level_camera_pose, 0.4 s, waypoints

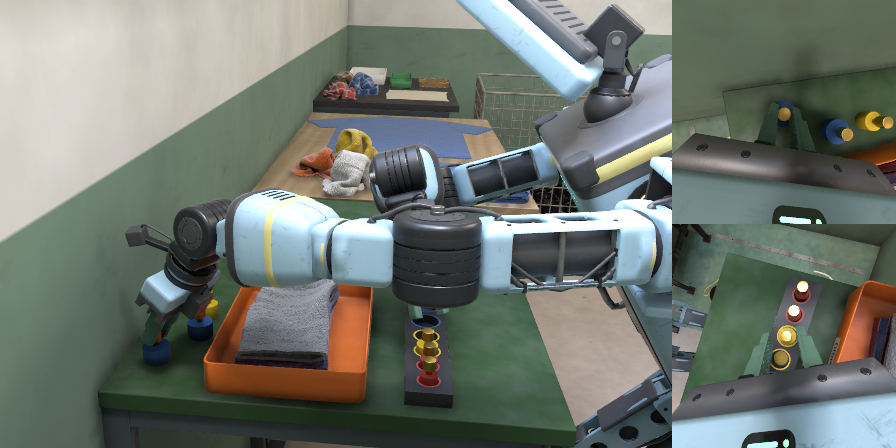R 146 441 883, 20 86 -46, -91 0 -41, 34. L -250 482 870, -45 86 23, 45 0 89, 17. Base. Camera 530, 1 33 94, 100 -2 0
R536610471520586454409500459034 L438620468455586523545500589017 B500500500

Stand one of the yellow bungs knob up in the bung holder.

R537609473520586453408500460037 L438617468455586523545500589000
